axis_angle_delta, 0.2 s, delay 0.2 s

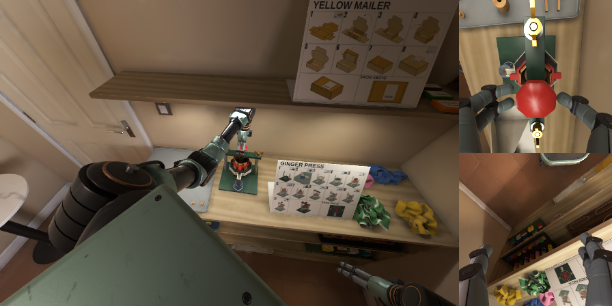R 421 -269 1035, 25 0 -97, 0 100 0, 126, tips 0 -75 146, 12 74 147, -12 74 147. L 593 387 1092, 0 0 -100, 89 46 0, 61, tips 0 39 139, 12 -38 138, -12 -38 138. Base. Head 41 48. Camera 113 53 1705, 50 44 -74, 66 -75 0

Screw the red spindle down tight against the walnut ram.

right position: 0.0 0.0 0.0; rotation: -0.65 -0.76 -0.02 0.1
left position: 0.0 0.0 0.0; rotation: 0.00 0.00 1.00 11.0; gripper: 6.0; thumb: 0.0 -0.1 0.0; index: 0.0 0.0 0.0; middle: 0.0 0.0 0.0
base: 0.0 0.0 0.0
head: -0.1 0.0
